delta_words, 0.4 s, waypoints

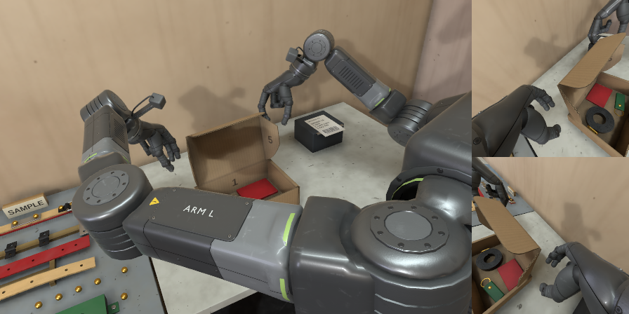R 63 475 830, -11 93 -34, -81 11 58, 41, tips 15 19 124, 24 75 126, 6 75 125, -10 40 66, -21 39 60. L -206 486 684, 34 94 -11, -2 -11 -99, 37, tips 15 -21 124, 23 -74 125, 6 -74 125, -10 -41 66, -21 -40 59. Base. Camera 658, -6 58 81, 100 10 0

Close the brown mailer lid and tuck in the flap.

R left 8 down 9 away 2 tipnear 1 ccw 1 tipright 1 open 1t500500500i500500500m500500501r500500501l500500500 L right 3 up 1 away 18 tipnear 2 cw 1 tipright 1 open 4t500503500i500498500m500498500r500500500l500501500 B500501500
